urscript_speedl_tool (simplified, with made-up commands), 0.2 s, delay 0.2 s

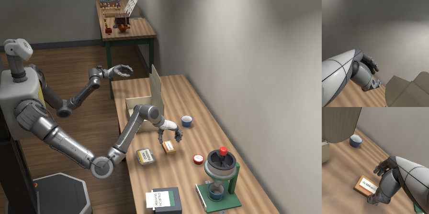R 54 961 1159, 0 100 0, 95 0 32, 72, tips 11 7 134, 25 95 136, 7 95 135, -11 95 131. L -199 832 1684, 91 16 -37, -40 23 -89, 25, tips 15 -30 134, 25 -71 135, 7 -72 136, -11 -72 131. Base. Camera 1832, 1 55 84, 100 -1 0

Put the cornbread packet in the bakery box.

right: speedl(in_tool([0.000, 0.000, 0.000, 0.00, 0.00, 0.00]), a=5)
right: rq_move(78)
right: set_thumb([0.000, 0.000, 0.000])
right: set_index([0.000, 0.000, 0.000])
right: set_middle([0.000, 0.000, 0.000])
right: set_ring([0.000, 0.000, 0.000])
left: speedl(in_tool([0.000, 0.000, 0.000, 0.00, 0.00, 0.00]), a=5)
left: rq_move(193)
left: set_thumb([0.000, 0.000, 0.000])
left: set_index([0.000, 0.000, 0.000])
left: set_middle([0.000, 0.000, 0.000])
left: set_ring([0.000, 0.000, 0.000])
set_base([0.000, 0.000, 0.00])
